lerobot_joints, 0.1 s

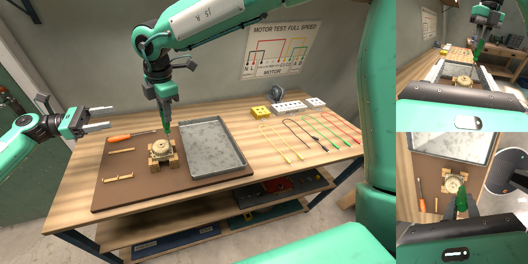R joints 137 12 -129 97 -43 65 128, 549 -27 279, 1 1 -100, -94 -35 -1, 21. L joints 52 48 -47 92 148 -58 104, 618 152 258, 0 -100 2, -100 0 0, 75. Torso joints 586. Base. Camera 136 -20 582, 71 -19 -68, -26 -97 0
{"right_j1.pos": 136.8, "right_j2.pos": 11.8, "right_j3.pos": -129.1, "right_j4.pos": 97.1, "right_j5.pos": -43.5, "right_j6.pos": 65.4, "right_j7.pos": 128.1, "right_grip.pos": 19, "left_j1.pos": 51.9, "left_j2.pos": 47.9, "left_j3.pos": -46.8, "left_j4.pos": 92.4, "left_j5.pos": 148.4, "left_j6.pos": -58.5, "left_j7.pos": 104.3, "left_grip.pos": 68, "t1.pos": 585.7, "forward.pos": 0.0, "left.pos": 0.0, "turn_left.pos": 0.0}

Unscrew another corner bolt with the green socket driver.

{"right_j1.pos": 136.9, "right_j2.pos": 11.5, "right_j3.pos": -129.3, "right_j4.pos": 97.1, "right_j5.pos": -43.2, "right_j6.pos": 65.4, "right_j7.pos": 129.0, "right_grip.pos": 0, "left_j1.pos": 51.9, "left_j2.pos": 47.9, "left_j3.pos": -46.8, "left_j4.pos": 92.5, "left_j5.pos": 148.4, "left_j6.pos": -58.5, "left_j7.pos": 104.3, "left_grip.pos": 68, "t1.pos": 585.8, "forward.pos": 0.0, "left.pos": 0.1, "turn_left.pos": 0.0}
